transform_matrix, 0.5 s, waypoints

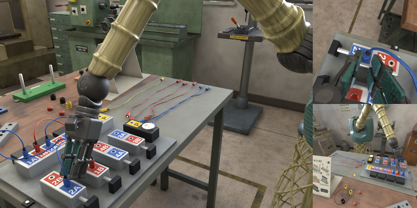R 846 -417 88, 46 21 -86, 33 -94 -5, 22. Camera 1036 171 548, -57 -71 -42, -77 63 -1
matrix: 0.823 0.334 0.460 0.846 0.266 -0.941 0.207 -0.417 0.502 -0.048 -0.863 0.088; gripper: 0.022

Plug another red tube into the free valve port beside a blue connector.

matrix: 0.863 0.289 0.414 0.807 0.237 -0.956 0.172 -0.430 0.445 -0.051 -0.894 0.187
